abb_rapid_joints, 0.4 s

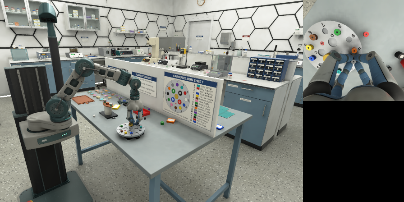R joints -31 -33 29 88 0 63 -29, 388 475 900, 0 0 -100, -6 100 0, 14, tips 0 -16 157, 16 0 157, 0 17 157, -17 0 157. Torso joints 539. Base. Camera 1244 -119 1407, -72 61 -33, 64 76 2
MoveAbsJ [-31.4,-32.9,29.4,88.1,-0.2,62.6,-29.1], vmax, fine, tool0;
g_MoveTo 13.8;
Set_thumb [0.0,-15.6,157.3];
Set_index [16.4,0.0,157.3];
Set_middle [0.0,17.2,157.3];
Set_ring [-16.7,0.0,157.2];
Set_torso [538.7];
Set_base [0.0,0.0,0.0];

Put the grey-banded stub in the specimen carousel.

MoveAbsJ [-31.4,-32.9,29.1,88.1,-0.2,62.9,-29.1], vmax, fine, tool0;
g_MoveTo 19.2;
Set_thumb [0.0,-18.5,157.3];
Set_index [19.4,0.0,157.3];
Set_middle [0.0,20.1,157.3];
Set_ring [-19.7,0.0,157.2];
